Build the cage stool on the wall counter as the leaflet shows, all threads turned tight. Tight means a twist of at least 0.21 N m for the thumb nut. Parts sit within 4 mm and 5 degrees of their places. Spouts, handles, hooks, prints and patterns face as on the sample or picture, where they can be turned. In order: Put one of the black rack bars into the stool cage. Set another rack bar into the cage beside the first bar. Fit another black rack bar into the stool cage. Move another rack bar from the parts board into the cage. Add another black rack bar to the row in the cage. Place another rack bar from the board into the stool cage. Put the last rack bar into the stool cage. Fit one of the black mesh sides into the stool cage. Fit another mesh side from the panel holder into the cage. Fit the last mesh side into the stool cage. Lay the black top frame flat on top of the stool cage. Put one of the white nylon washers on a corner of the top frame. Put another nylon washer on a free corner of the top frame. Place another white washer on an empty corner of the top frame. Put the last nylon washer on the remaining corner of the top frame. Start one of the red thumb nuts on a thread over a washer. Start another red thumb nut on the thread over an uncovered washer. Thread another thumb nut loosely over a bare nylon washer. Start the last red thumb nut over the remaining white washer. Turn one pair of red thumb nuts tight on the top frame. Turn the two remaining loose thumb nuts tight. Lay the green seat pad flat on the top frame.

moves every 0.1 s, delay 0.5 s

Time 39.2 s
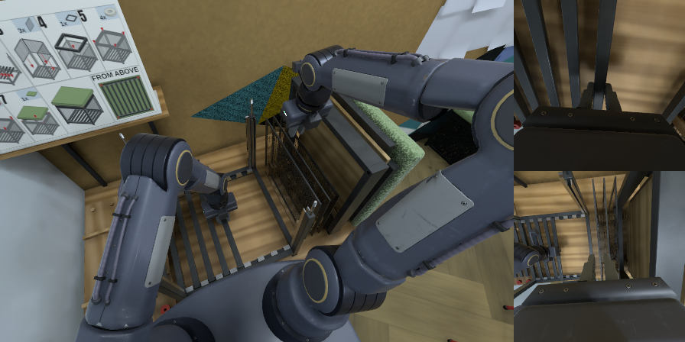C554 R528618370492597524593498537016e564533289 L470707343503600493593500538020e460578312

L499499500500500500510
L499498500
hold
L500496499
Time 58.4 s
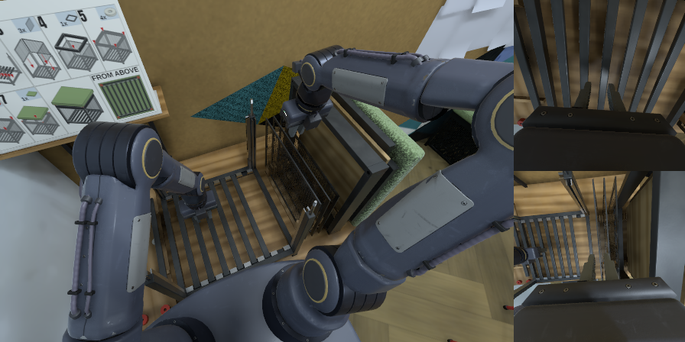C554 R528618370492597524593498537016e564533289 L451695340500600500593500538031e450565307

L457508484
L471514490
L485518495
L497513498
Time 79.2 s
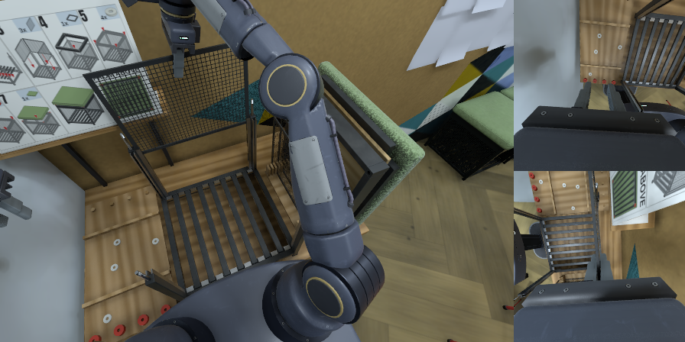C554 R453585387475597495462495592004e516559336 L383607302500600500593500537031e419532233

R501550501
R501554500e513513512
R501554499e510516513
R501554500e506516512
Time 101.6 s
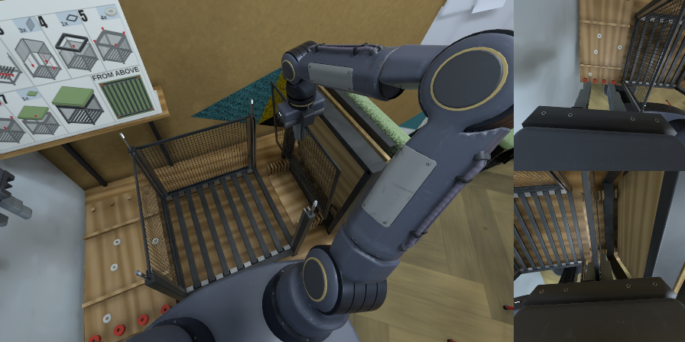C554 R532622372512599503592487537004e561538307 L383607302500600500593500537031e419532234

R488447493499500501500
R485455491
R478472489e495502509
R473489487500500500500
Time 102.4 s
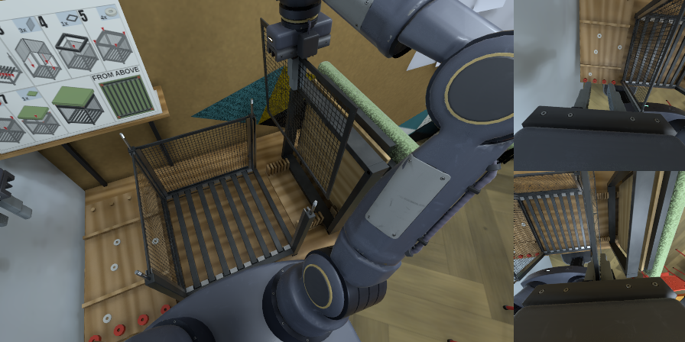C554 R522578367510600500592491537004e559535303 L383607302500600500593500537031e419532234

hold
hold
hold
hold
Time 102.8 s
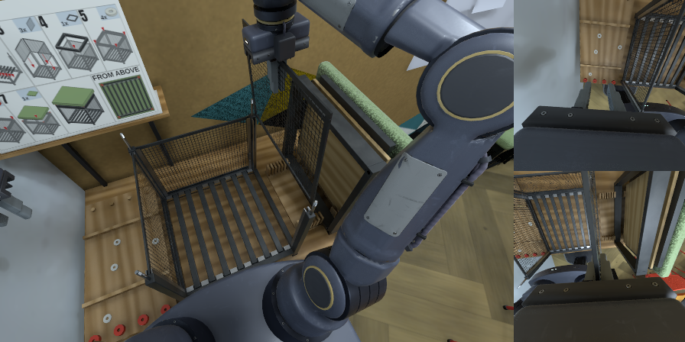C554 R511578362510600499592491537004e557536305 L383607302500600500593500537031e419532234

R501499499
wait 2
R502506499500500501500
R503513499
R502513501500500501500
R501510502500500502500
R503510501
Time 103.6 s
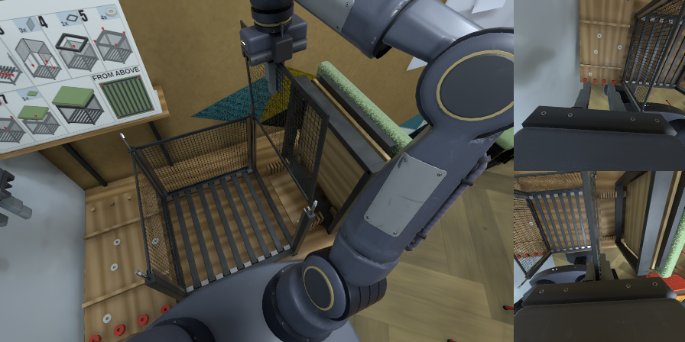C554 R511578362510600499592491537004e557536305 L383607302500600500593500537031e419532234

R504512499501500502500
R504514497502500502500
R505516497502500502500
R505517498501500502500
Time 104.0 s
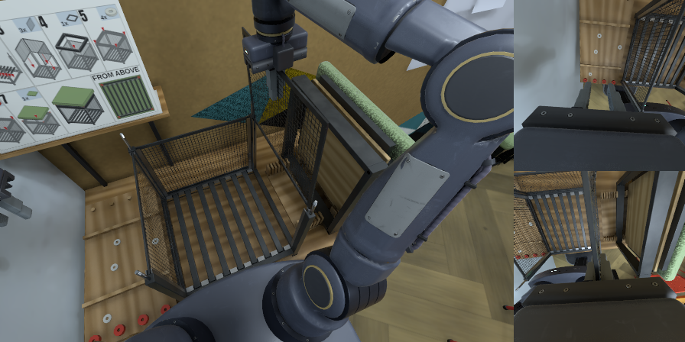C554 R512583363508600499592493537004e558535304 L383607302500600500593500537031e419532234

R505519498501500502500
R505525498500500502500
R504530499500500502500
R504535499
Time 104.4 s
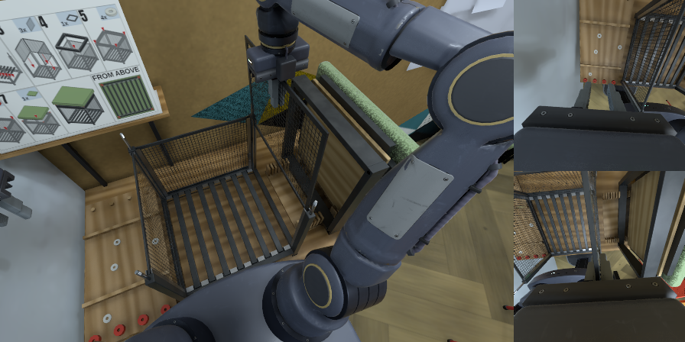C554 R513589363506600500593495537004e559535302 L383607302500600500593500537031e419532234

R503538499499500501500
R502544499
R501549499
R501551499
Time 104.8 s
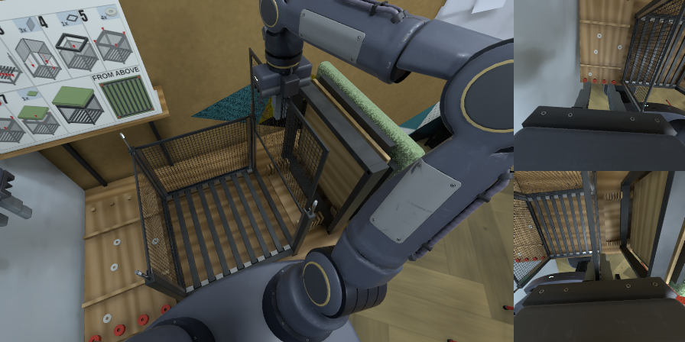C554 R515598362502600501593498537004e561535300 L383607302500600500593500537031e419532234

R501553499
R501553499
R501549499
R501542498500500500500
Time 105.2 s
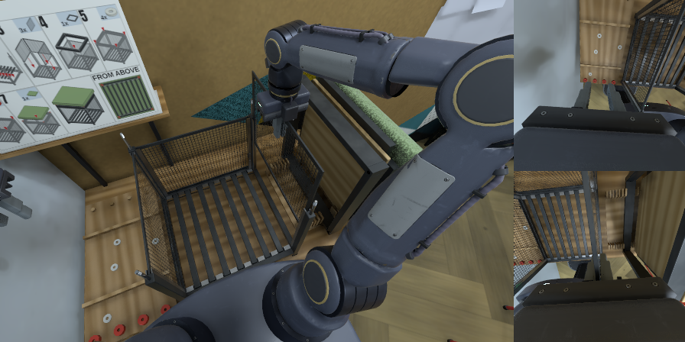C554 R516615362501600500593499537004e561536302 L383607302500600500593500537031e419532234

R501531498
R501522499
R500514499
R500506499500500500500
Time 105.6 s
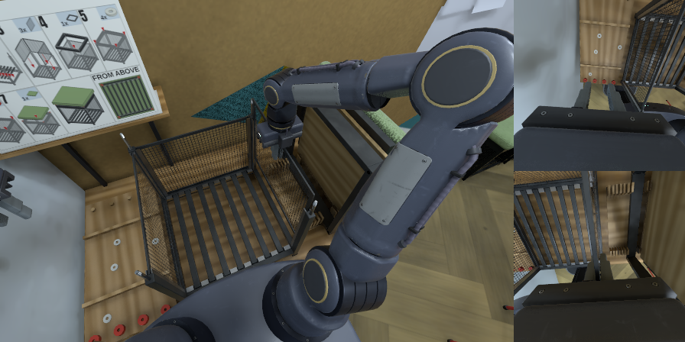C554 R516638362500600500593500537004e559539311 L383607302500600500593500537031e419532234

hold
hold
R501499499500500500540 L500500499500500500528
R501499499500500500540
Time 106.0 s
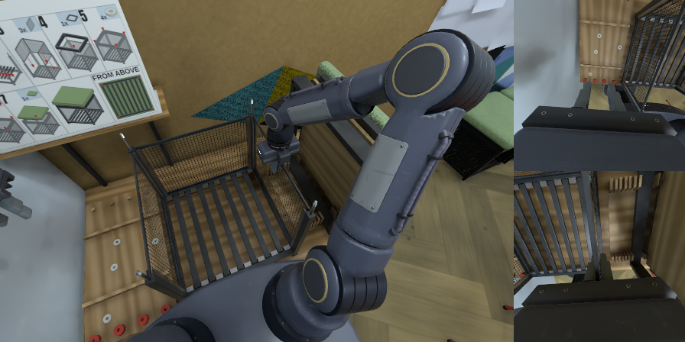C554 R516654362500600500593500537004e557543320 L383607302500600500593500537031e419532234

R500498499500500500540
R500498499500500500540 L501499499
R500498499500500500533
R501496499
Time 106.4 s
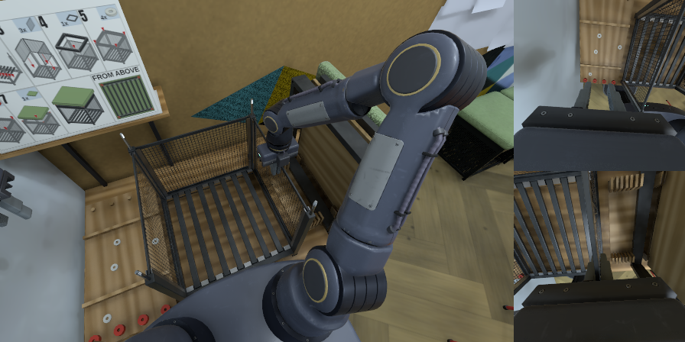C554 R516655362500600500593500537004e557544321 L383607302500600500593500537031e419532234

R501487499
R501476499
R500463499
R500454499
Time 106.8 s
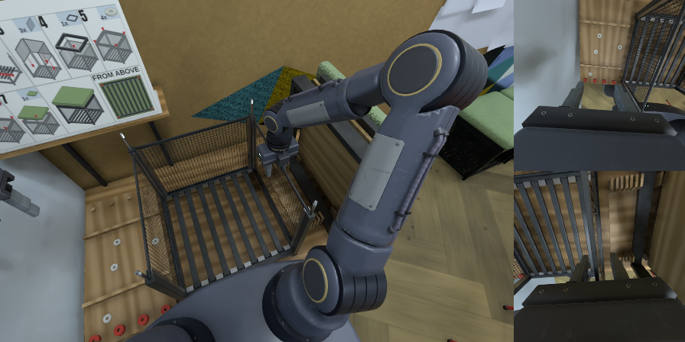C554 R516655362500600500593500537044e557544321 L383607302500600500593500537059e419532234

R500449499
R499449499
R497447498
R493450495501501500500
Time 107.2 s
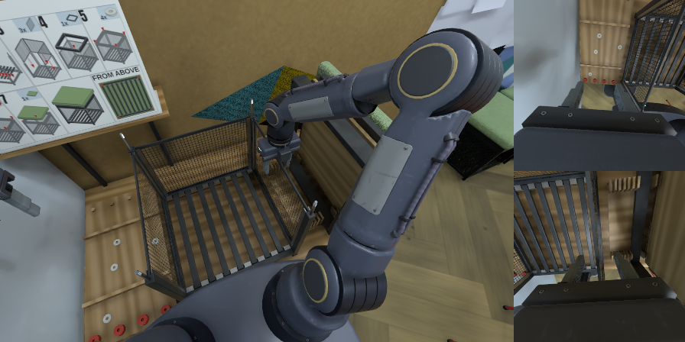C554 R516648362500600500593500537058e558542317 L383607302500600500593500537059e419532234

R482455489503502501500
R472465482504504501500
R463477478505504501500
R459489476506505502500
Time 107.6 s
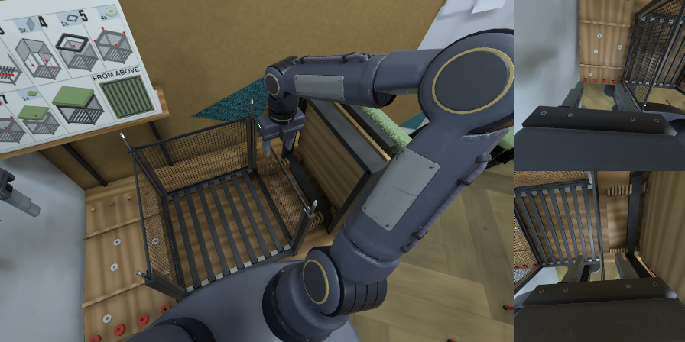C554 R516626362500600500593500537058e560537307 L383607302500600500593500537059e419532234

R456496474506505502500
R456497474506505502500e490501510
R455498473507505502500
R455498473507505502500
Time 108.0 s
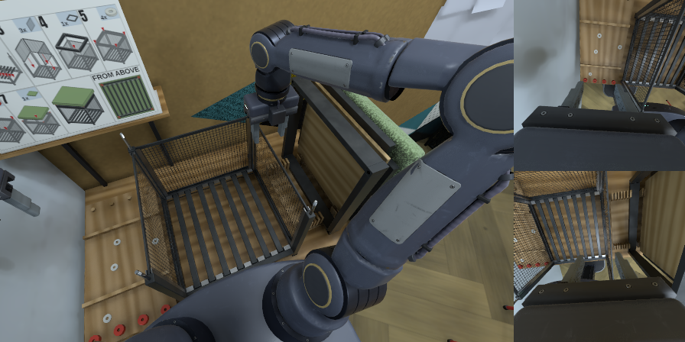C554 R506609357499600505594499534058e560534299 L383607302500600500593500537059e419532234

R455497473507505502500
R456497474506505502500
R455497473506505503500
R456497473507505503500
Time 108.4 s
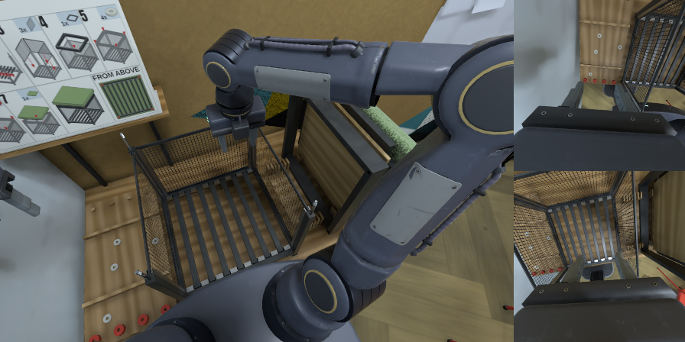C554 R488607347498599514596499527058e557534301 L383607302500600500593500537059e419532234

R458497475507505502500
R461498476506505502500 L501499499
R470498481504504502500
R480498487503502501500
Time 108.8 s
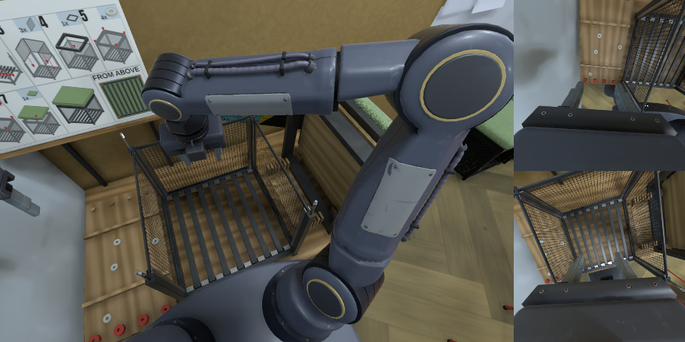C554 R468606336497597524598498519058e547534306 L383607302500600500593500537059e419532234

R490499493502501501500
hold
hold
hold
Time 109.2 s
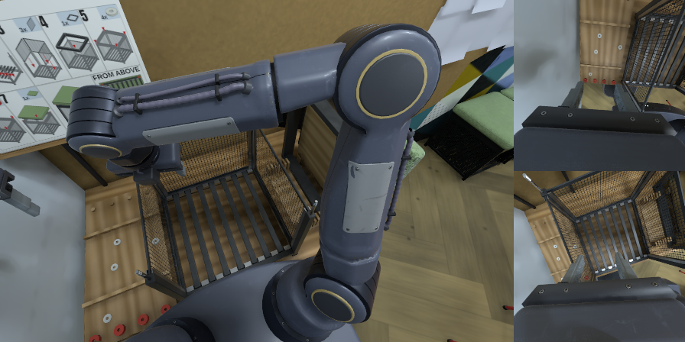C554 R450605326497594534599499512058e531535308 L383607302500600500593500537059e419532234

hold
hold
L502498501
L502497505500501502500
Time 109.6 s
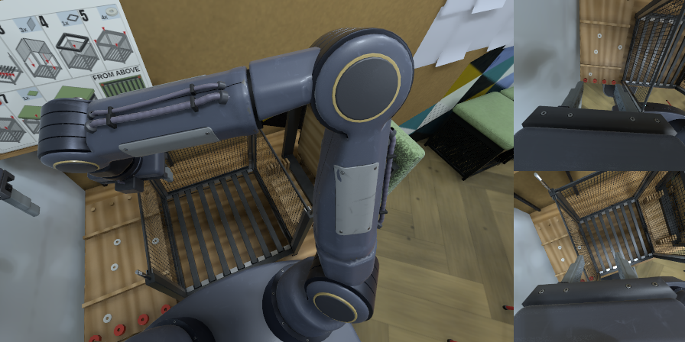C554 R446605323496593536599500510058e525536308 L383607302500600500593500537059e419532234

L504495512499503504500
L506492518498504505500
L509491525498505506500
L511490531499506508500e502500521
L515489537499507509500e501501524
L519490541500507508500e501503528
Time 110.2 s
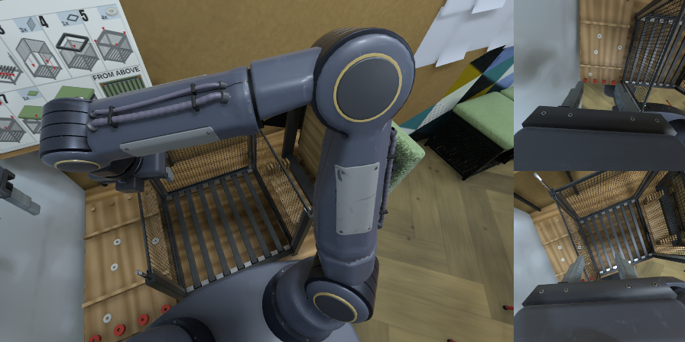C554 R446605323496593536599500510058e525536308 L383606303499600500593501537059e420532235

L525492546501508508500e501505532
L529494548501508507500e500507533
L535496550502508506500e499509536
L539498550503508504500e498511536
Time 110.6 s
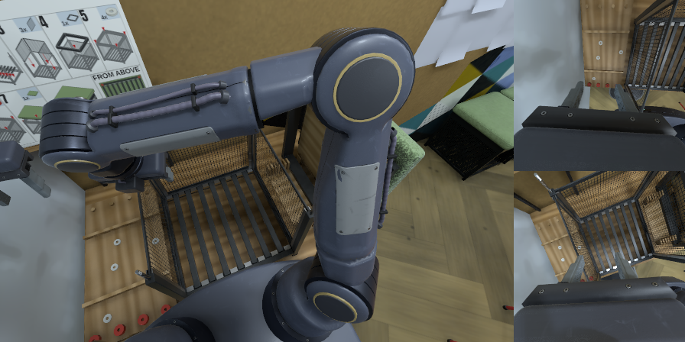C554 R446605323496593536599500510058e525536308 L386603314490599498595510530059e421531243

L542500548504508502500e497514536
L543502545504507500500e496516536
L543503542505505497500e496518535
L541503538505504495500e495519533
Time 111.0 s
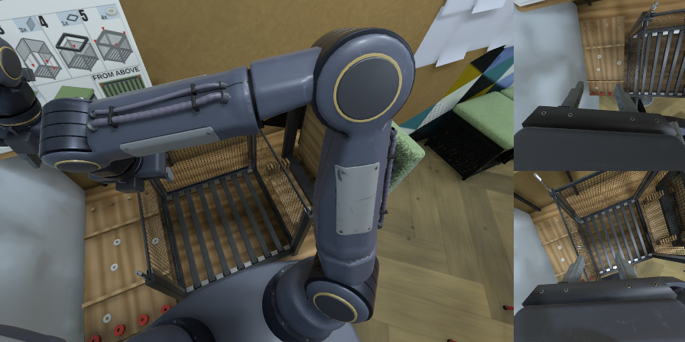C554 R446605323496593536599500510058e525536308 L396600333478598500596521519059e421533256

L537504532505503494500e494520529
L535503529505502493500e493521527
L530503524504500493500e494520523
L525502520504499492500e494519520
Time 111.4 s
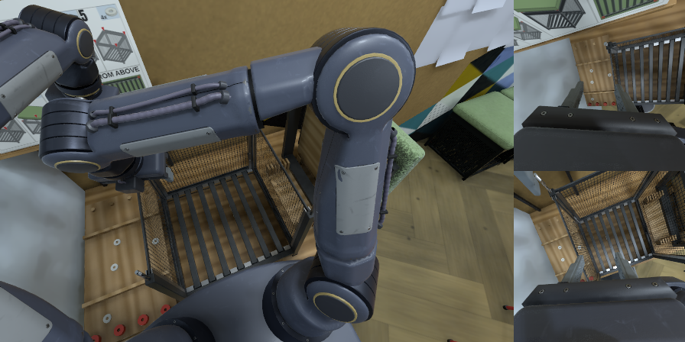C554 R446605323496593536599500510058e525536307 L413600353475597507597524509059e420539271

L520502516503499492500e494518517
L515501512502498493500e495515514
L511501509502498495500e497512511
L508501506502499496500e498508508
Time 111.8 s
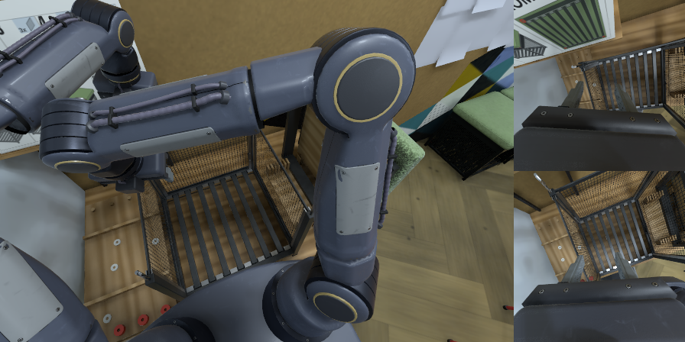C554 R446605323496593536599500510058e525536307 L429602368484598514599515507059e418548284

L505500503e499505504
L502499500500500499500
L501499499
hold
